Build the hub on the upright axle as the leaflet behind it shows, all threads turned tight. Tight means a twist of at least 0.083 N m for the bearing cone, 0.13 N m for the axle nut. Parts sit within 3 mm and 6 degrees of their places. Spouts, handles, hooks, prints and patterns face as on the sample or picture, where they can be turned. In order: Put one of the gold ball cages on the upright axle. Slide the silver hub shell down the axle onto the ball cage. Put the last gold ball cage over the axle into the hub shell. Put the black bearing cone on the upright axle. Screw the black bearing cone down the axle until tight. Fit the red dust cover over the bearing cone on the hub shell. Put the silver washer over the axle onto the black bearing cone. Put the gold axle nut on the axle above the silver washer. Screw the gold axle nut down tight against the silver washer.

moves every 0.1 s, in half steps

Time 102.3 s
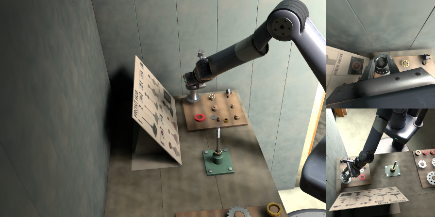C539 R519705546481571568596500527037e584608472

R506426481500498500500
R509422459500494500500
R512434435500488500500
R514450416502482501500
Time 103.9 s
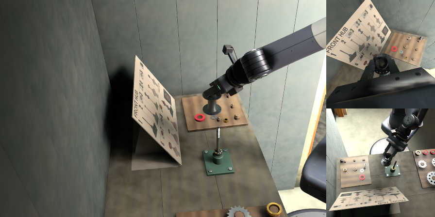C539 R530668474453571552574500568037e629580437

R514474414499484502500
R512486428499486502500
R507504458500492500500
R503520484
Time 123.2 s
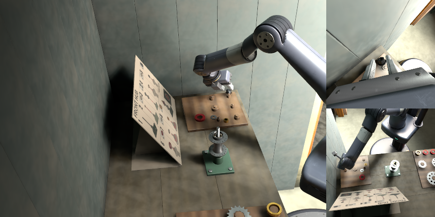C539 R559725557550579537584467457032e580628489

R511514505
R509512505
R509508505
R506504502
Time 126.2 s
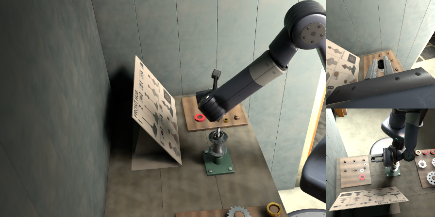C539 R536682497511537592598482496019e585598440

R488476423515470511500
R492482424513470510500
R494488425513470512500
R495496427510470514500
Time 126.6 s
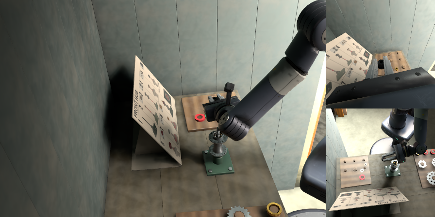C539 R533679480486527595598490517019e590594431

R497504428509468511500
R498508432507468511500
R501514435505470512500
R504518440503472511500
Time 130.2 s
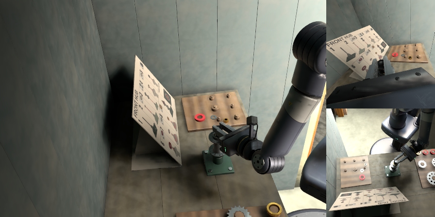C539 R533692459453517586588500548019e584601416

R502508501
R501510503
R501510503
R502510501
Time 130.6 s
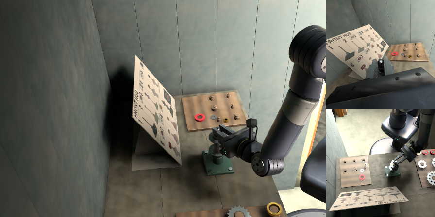C539 R533694459453517586588500548019e582603416

R502508501
R502508501
R502508501
R502498501
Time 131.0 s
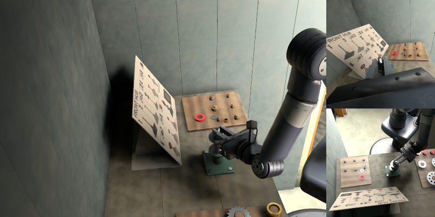C539 R533696459453516587588500548019e581604415

hold
hold
hold
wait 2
R502500501500500500511
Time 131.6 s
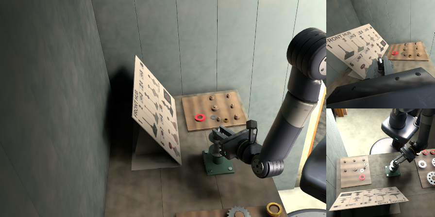C539 R533696459453517587588500548019e581604415

hold
hold
hold
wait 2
R501484503
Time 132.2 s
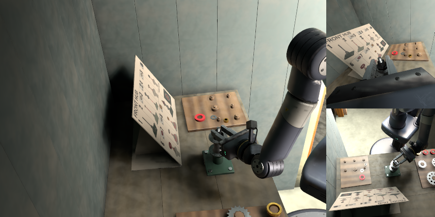C539 R533696459453517587588500548030e581604415

R501470504498500499500
R501480504487500494500
R501494503477500487500
R501500503472500483500
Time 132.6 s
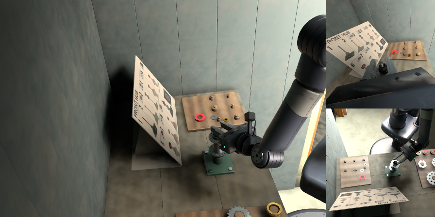C539 R533692460454527584588500548030e589597419

R501502503469500484500
R500502500467500484500
R502502501468500482500
R502502501470500482500
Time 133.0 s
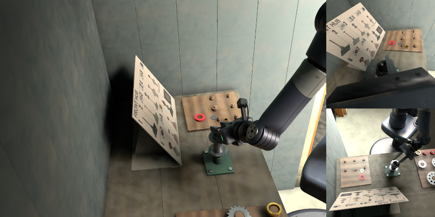C539 R533693460460553575588499548030e599589426

R502502501469500484500
R502500501467500484500
R504500501467500484500
R502500501470500482500
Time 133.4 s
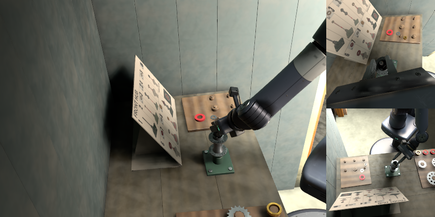C539 R533693459467573560588500548030e607586431

R502500501470500482500
R504500499467500484500
R505498497467500484500
R503498497470500482500
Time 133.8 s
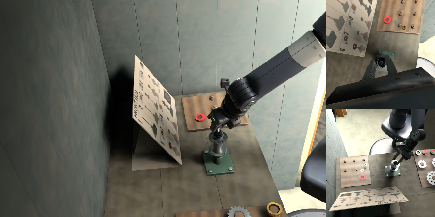C539 R533693459478589540588500548030e609584436

R505498497470500482500
R505498497468500482500
R503496497467498484500
R503496497469498484500
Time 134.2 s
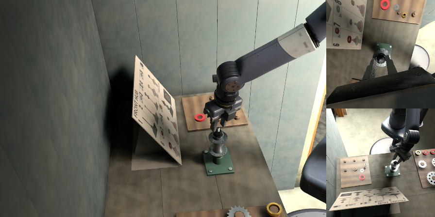C539 R534693458490598517588500548030e607585440

R505496497471500485500
R503496497479500487500
R503498499486500491500
hold
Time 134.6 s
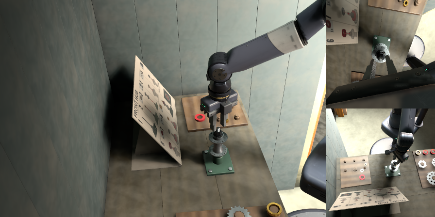C539 R534692458500600501588500548030e604587443

R502498501
hold
hold
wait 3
R502506501
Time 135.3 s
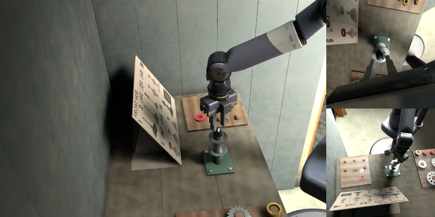C539 R534692458500600500588500548030e603587443

R504516501
R504520501
R502518501
R502516501
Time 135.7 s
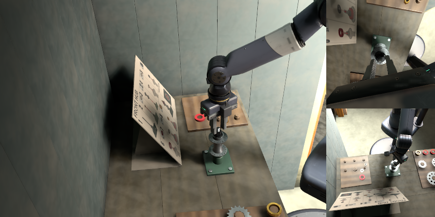C539 R534696458500600500588500548030e602588444

R502512501
R502506501
R502502501
hold
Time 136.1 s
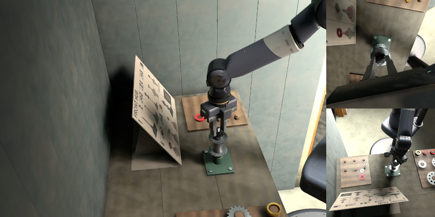C539 R534698458500600500588500548030e601588444

R502498501500500500485
hold
hold
hold
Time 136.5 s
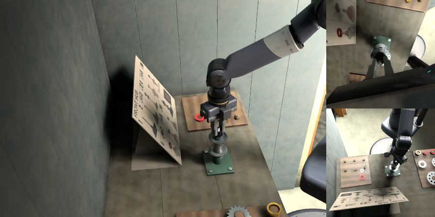C539 R534698458500600500588500548019e601588444

hold
hold
R504500501499544502500
R504500501499588502500
R504500501498602499500
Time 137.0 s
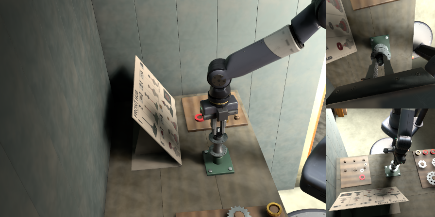C539 R534698458500600500600500507019e601588444

R504500501498606499500
R504500501500604500500
R504500501500602500500
R504500501499604502500
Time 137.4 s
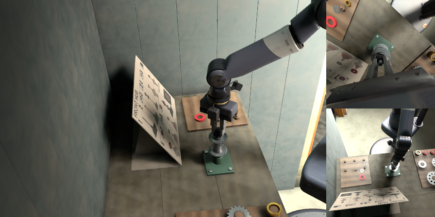C539 R534698458500600500576500435019e600589444

R504500501499606502500
R504500501500606500500
R504500501500602500500
R504500501500602500500
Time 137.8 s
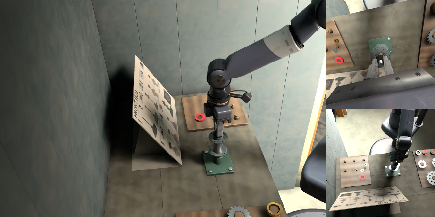C539 R534698457500600500506500400019e601588444

R504500501500606500500
R504500501500604500500
R504500501500606500500
R504500501499604502500
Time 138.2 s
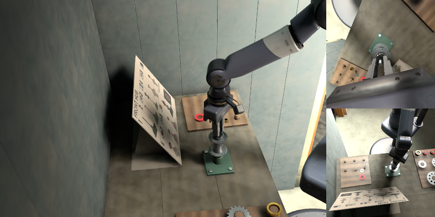C539 R534698457500600500433501426019e600589444

R504500501499604502500
R504500501500604500500
R504500501500604500500
R504500501499604502500
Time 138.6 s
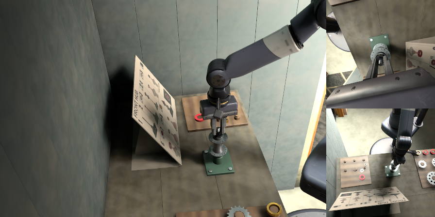C539 R534698457500600500400500496019e600589444

R504500501499604502500
R504500501500604500500
R504500501500606500500
R504500501500604500500
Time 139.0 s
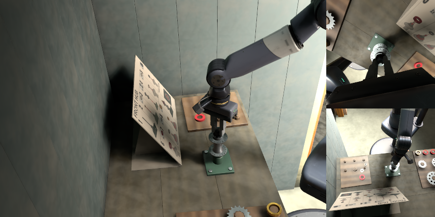C539 R534698457500600500428500569019e600589444

R504500501500604500500
R504500501499602502500
R504500501499596502500
R504500501500562500500
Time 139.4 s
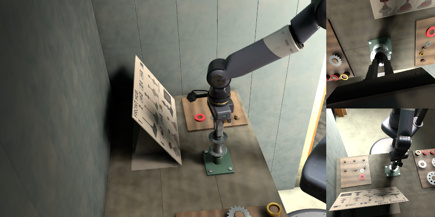C539 R534698457500600500492500600019e600589444

hold
R504500501500502500500
hold
R504500501500500500510
R504500501500500500508
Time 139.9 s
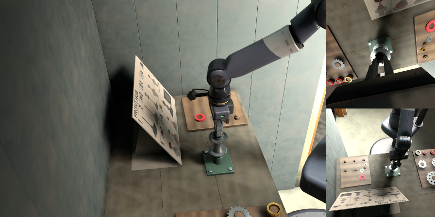C539 R534698457500600500496500600020e600589444

hold
R500498500500498500500
R500498500500490500500
R502500501500454500500
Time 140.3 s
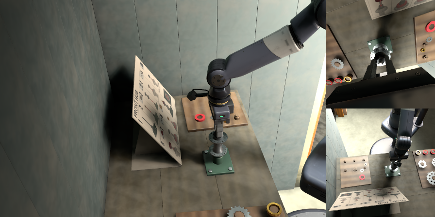C539 R534698458500600500493500600027e600589444

R502500501500416500500
R502498501500400500500
R502498501500396500500
R502498501500396500500
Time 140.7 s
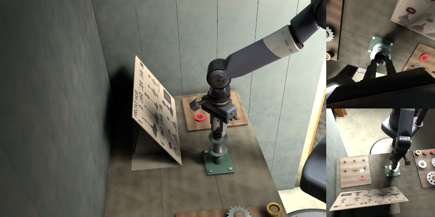C539 R534698458500600500429500571027e600589444

R502498501500396500500
R502498501500396500500
R502498501500396500500
R502498501500392500500
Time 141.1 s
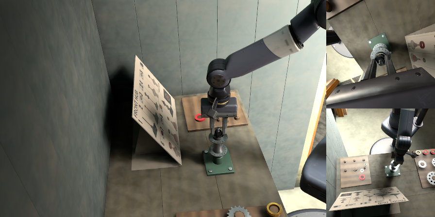C539 R534698458500600500400500498027e600589444

R502500501500394500500
R502500501500396500500
R502498501500394500500
R502498501500394500500
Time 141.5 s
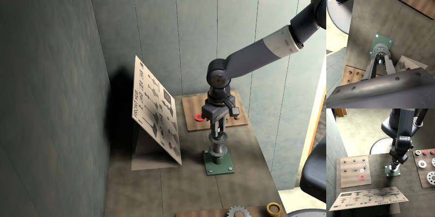C539 R534698458500600500431500427027e600589444

R502498501500392500500
R502498501502394501500
R502498501502396501500
R502500501501394498500
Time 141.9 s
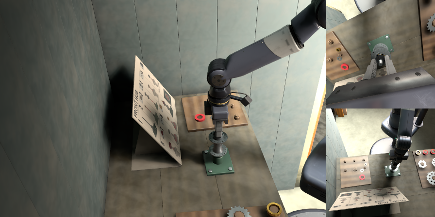C539 R534698458500600500505500400027e601588444

R502500501501392498500
R502498501500396500500
R504498501500396500500
R504498501500396500500
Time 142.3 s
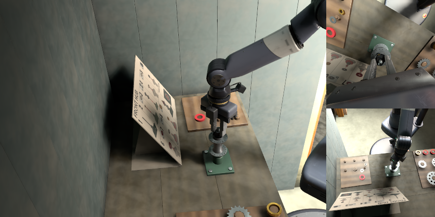C539 R534698458500600500576500435027e600589444

R502498501500394500500
R502498501500396500500
R502500501500394500500
R502500501500394500500
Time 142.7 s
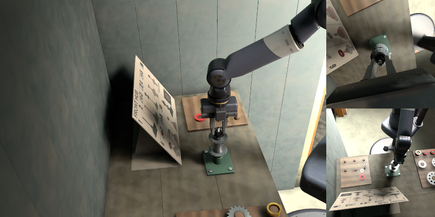C539 R534698458500600500599500510027e601588444

R502498501500402500500
R502498501500438500500
hold
hold
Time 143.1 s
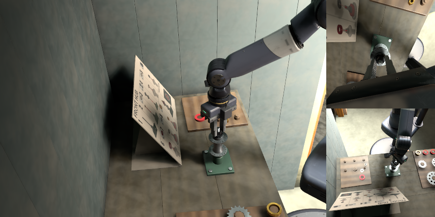C539 R534698458500600500584500554027e600589444

R502498501500500500488
hold
hold
hold
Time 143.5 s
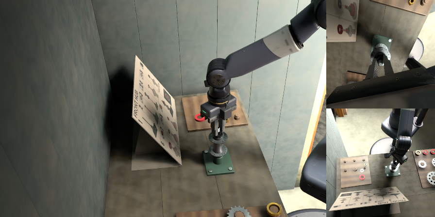C539 R534698458500600500584500554019e600589444

hold
hold
R502500501500544500500
R502500501500590500500
R502500501499606502500
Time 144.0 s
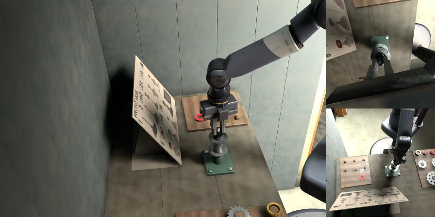C539 R534698458500600500599500513019e600589444

R502500501499606502500
R502500501500606500500
R502500501500606500500
R502500501500606500500
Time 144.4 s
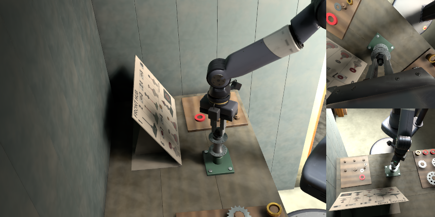C539 R534698458500600500578500438019e600589444

R502500501500606500500
R502500501499606502500
R502500501499606502500
R502500501500606500500
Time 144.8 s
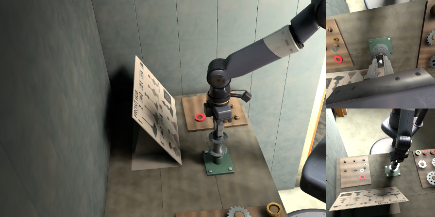C539 R534698457500600500509500400019e600589444

R502500501500604500500
R502500501500604500500
R502500501500606500500
R502500501499608502500
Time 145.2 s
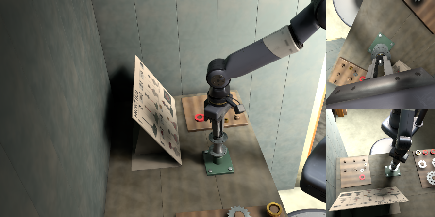C539 R534698457500600500435500424019e600589444

R502500501499606502500
R502500501500606500500
R504500501500606500500
R504500501499604502500
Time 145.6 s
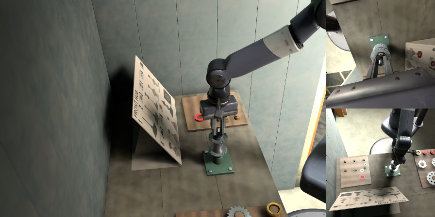C539 R534698457500600500400500495019e600589444

R504500501500608500500
R504500501500606500500
R504500501500600500500
R504500501500578500500
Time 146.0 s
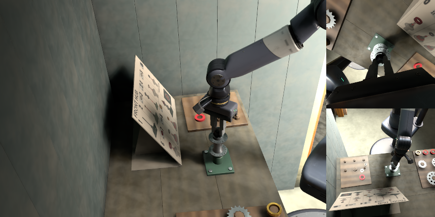C539 R534698457500600500424500565019e600589444

R504500501500548500500
R504500501500536500500
R504500501500536500500
R504500501500534500500
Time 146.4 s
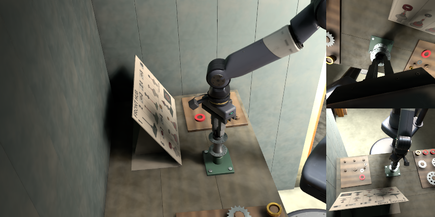C539 R534698457500600500447500585019e600589444

R504500501500538500500
R504500501500564500500
R504500501500586500500
R504500501500558500500
